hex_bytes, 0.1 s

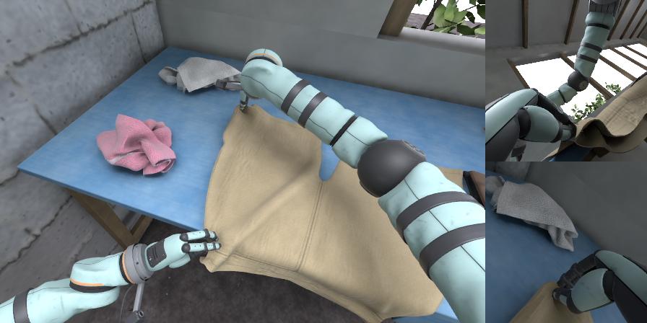R 18 404 548, -18 98 9, 15 -7 99, 0, tips 16 37 103, 18 49 106, 8 48 105. L -38 437 163, 82 47 33, -43 88 -17, 0, tips 13 -35 106, 19 -44 106, 3 -42 106. Base. Head -9 34. Camera 1245, 3 76 65, 100 -4 0

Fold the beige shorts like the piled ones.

80E8047D380380D801FFF8008008008008008008008008007F87E57E87E280E804FFF800800800800800800800800800800800800800800
